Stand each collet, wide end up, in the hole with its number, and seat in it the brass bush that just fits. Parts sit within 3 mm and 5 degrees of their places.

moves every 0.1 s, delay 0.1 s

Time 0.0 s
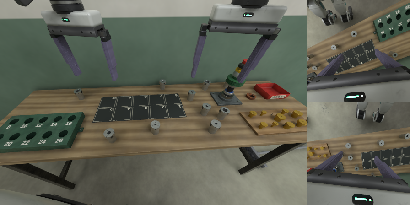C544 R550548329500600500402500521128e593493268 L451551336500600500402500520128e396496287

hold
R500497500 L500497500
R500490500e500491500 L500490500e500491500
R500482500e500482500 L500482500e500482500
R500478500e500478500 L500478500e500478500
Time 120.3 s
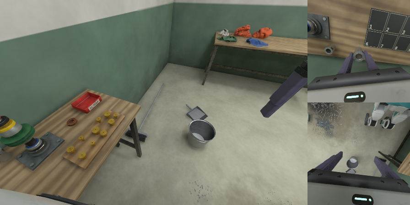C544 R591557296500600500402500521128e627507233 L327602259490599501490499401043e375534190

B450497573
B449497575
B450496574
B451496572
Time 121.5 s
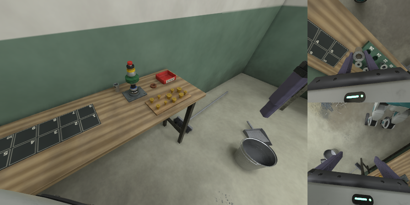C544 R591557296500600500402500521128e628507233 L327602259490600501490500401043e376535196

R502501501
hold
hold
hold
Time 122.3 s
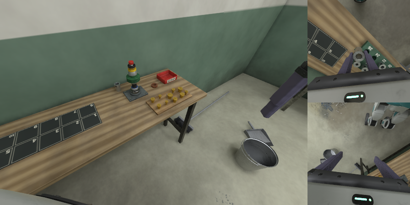C544 R591557296500600500402500521128e628507232 L324602258490600501490500401043e375534197

L461498479
L456498476500501501500
L456499476
L461500479
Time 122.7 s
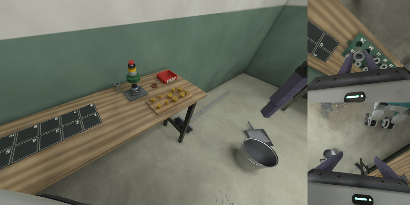C544 R591557296500600500402500521128e628507232 L305602247491600501488500401043e372535202

L469501483
L481505489500501501500
L492508495
L498505499
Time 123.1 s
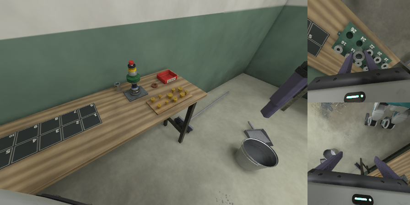C544 R591557296500600500402500521128e628507232 L296604242490600502487500401043e369536207

hold
hold
hold
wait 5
L507507497
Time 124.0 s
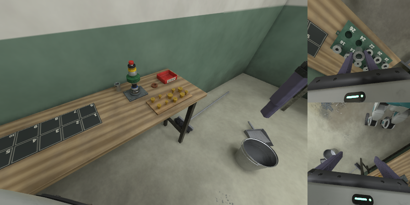C544 R591557296500600500402500521128e628507233 L295605242490599501487500401043e369536207

L514514495
L513517496
L510516498
L505512499
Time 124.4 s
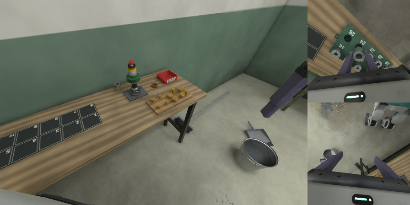C544 R591557296500600500402500521128e628507233 L300612241490599502487500401043e372539202

L501509499
L500507500
L500507500
L500510500
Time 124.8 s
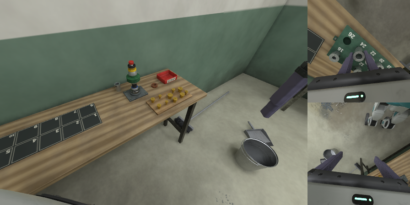C544 R591557296500600500402500521128e628507233 L301617240490599502487500401043e372541202

L500514500
L500513500
L501509500
L501504500
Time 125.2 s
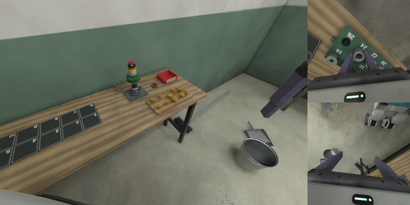C544 R591557296500600500402500521128e628507232 L301623240490599501487500401043e372544203

L500500500
hold
hold
L500500500500500500515
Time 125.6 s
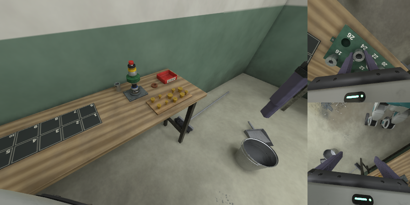C544 R591557296500600500402500521128e628507233 L301623240490599502487500401043e372544203

hold
hold
hold
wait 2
L500495500
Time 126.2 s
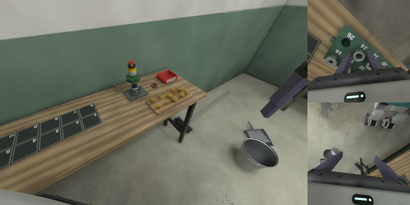C544 R591557296500600500402500521128e628507232 L301623240490599502487500401058e372544203

L500487500
L501478501
L503470503
L507470510500501500500
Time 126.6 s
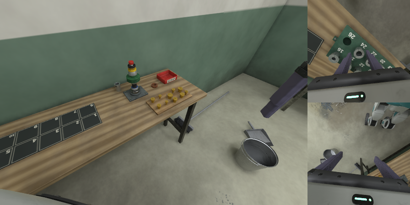C544 R591557296500600500402500521128e628507233 L301614241490599502487500401058e372540201

L513476521499502500500
L519485531499503500500
L523493537500503500500
L523497538500503500500
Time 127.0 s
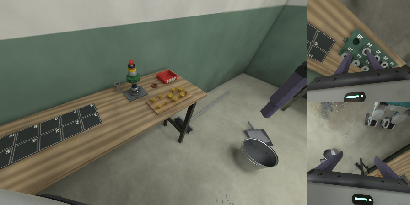C544 R591557296500600500402500521128e628507233 L309606254489599501483499401058e372536202

L522499536500503500500e495502509
L518501529
L513501521
L507500511500501499500
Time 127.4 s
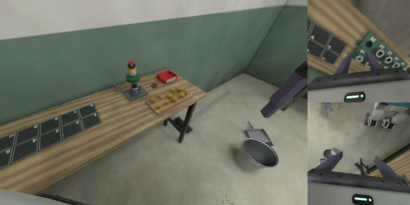C544 R591557296500600500402500521128e628507232 L317606267489599501481499402058e370536206

L503500505
hold
hold
hold
B502500497
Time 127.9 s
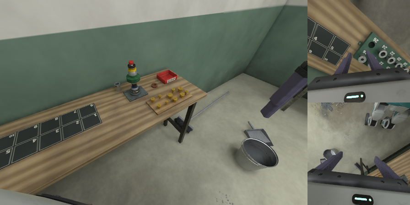C544 R591557296500600500402500521128e628507233 L318606268490599501480499402058e370536207

B508500489
L500500500 B517500477
R501501501 L501500502 B525499465
L501500503 B533498454
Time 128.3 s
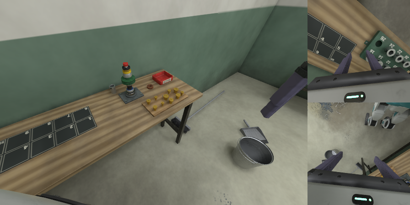C544 R591557296500600500402500521128e628507233 L318606268490599502480500402058e370536207

B539498444
B544498437
R501500500 L500500501 B548497431
B551497427
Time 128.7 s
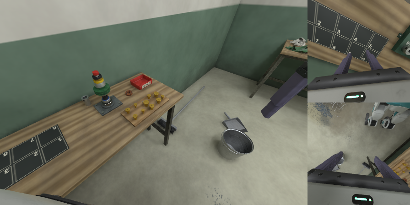C544 R591557295500600500402500521128e629507232 L318607268490599502480500402058e370536207

L501499501 B552496425
B552496426
B551496428
B548497432
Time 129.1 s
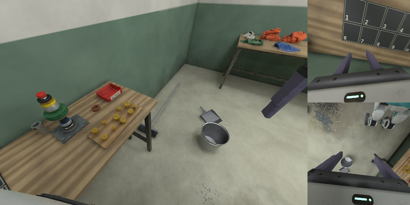C544 R591557295500600500402500521128e627507233 L318606268490599501480499402058e369536201

B543498438
B537498446
L500500498 B531498455
R500500500 B524499466
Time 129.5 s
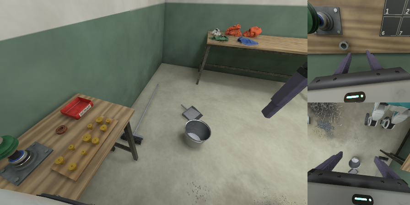C544 R591557295500600500402500521128e628507232 L318606268490599501480499402058e369536204

R499500500 L499500498 B516500477
B507500489
R499499499 L499500497
hold
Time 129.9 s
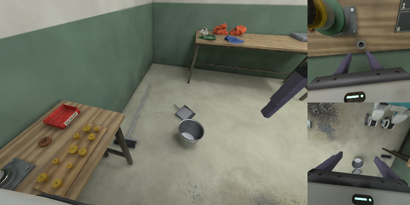C544 R591557296500600500402500521128e628507232 L318606268490599501480499402058e369536207

R500500500
hold
hold
hold
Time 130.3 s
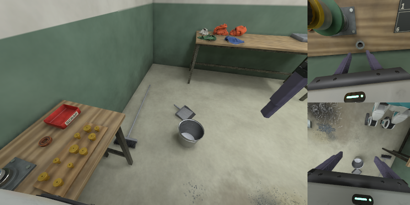C544 R591557296500600500402500521128e628507233 L318606268490599501480499402058e370536207

L503507498
L507515495
L509522493
L509526493
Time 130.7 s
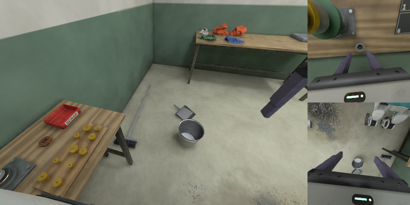C544 R591557296500600500402500521128e628507233 L321614265490599501480499402058e371537204

L506526495
L502524498
L500520500
L500515500
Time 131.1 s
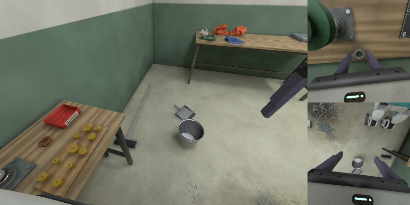C544 R591557296500600500402500521128e628507233 L322623264490599501480499402058e371540204

L500508500
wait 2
L500499500500500500460
L500499500500500500460
L500500500500500500460
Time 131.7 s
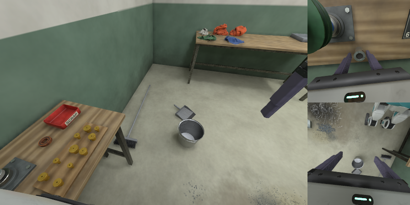C544 R591557296500600500402500521128e628507232 L322625265490599502480499402050e371540204

L500500500500500500460
L500500500500500500490
L500500500500500500490
L500500500500500500490
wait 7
L499501500
hold
hold
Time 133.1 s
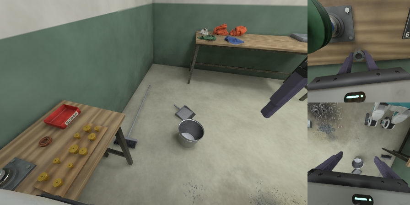C544 R591557296500600500402500521128e628507233 L322625264490599502480500402043e371540204

hold
L500493500
L500484500e502498496
L500473500e501495497
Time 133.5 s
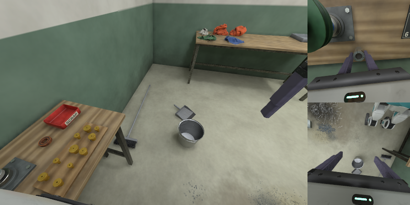C544 R591557296500600500402500521128e628507232 L322622264490599501480499402043e371540203

L501464501e501491497
L502462504
L503467507
L504478508
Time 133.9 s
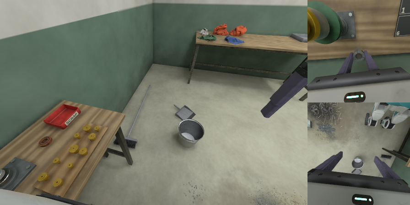C544 R591557296500600500402500521128e628507233 L322607266490599501480499402043e371535203

L505488509
hold
L501499502
hold
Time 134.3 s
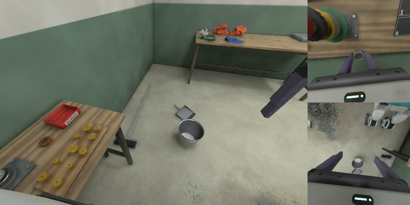C544 R591557296500600500402500521128e628507233 L324604268490599501480499402043e371534204

hold
B497500503
B491500510
B481500520
B471499530
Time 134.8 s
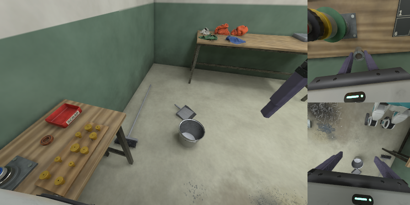C544 R591558296500600500402500521128e627507232 L324604268490599501480499402043e370534201

R499499499 B461498540
L500499498 B453498548
L500499498 B447498555
B442497561
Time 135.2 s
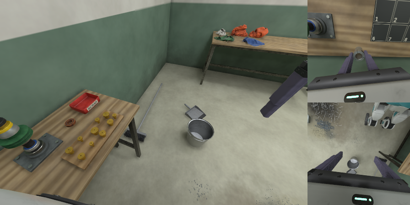C544 R591557296500600500402500521128e627507233 L324604268490599501480499402043e370534198

L500498499 B438496565
R500500499 B435496568
B434496569
R500500500 L500499499500500501500 B435495569
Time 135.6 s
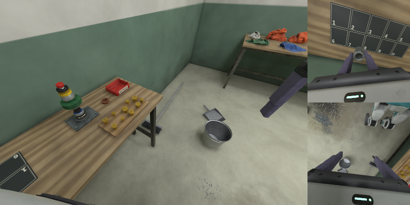C544 R591557296500600500402500521128e628507233 L324604268490599502480500402043e371534204

B437495567
B441496563
L501498501 B446497557
B452498551
